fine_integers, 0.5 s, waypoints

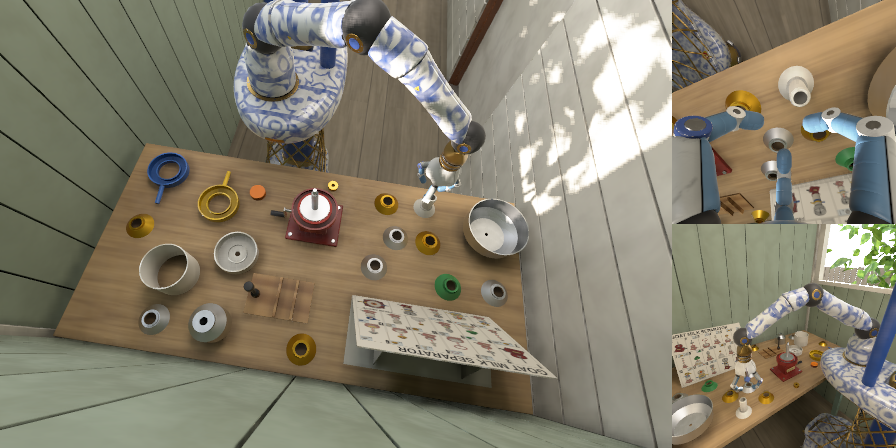R 294 531 136, -1 -1 -100, 77 64 -1, 47, tips 0 -33 135, 26 16 133, -27 16 133. Base. Camera 800 271 942, -39 0 -92, -16 99 6
29403,53140,13603,-13279,-28446,213,4688,0,-3253,13493,2645,1571,13253,-2675,1569,13252,0,0,0

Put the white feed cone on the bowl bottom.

28748,56171,9118,-13261,-28449,27,4826,0,-3228,13296,2708,1626,13276,-2740,1616,13264,3,0,0
